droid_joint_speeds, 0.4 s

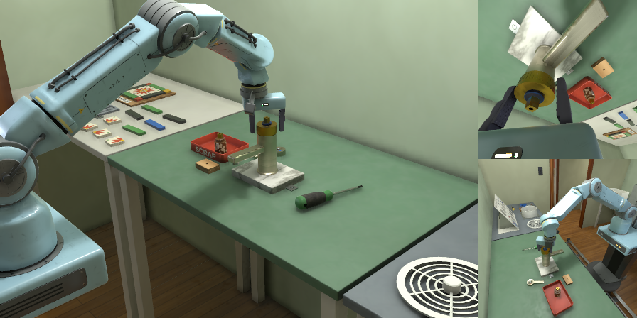R joints 5 58 22 64 -41 72 -57, 715 59 146, 0 0 -100, -81 58 0, 64. Torso joints 587. Base. Camera -192 -950 680, 59 70 -42, 75 -66 -4

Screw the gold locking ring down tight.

[0.21, 0.02, 0.27, 0.08, -0.29, 0.03, -1.67, 0.11, 0.000, 0.000, 0.000, 0.000]
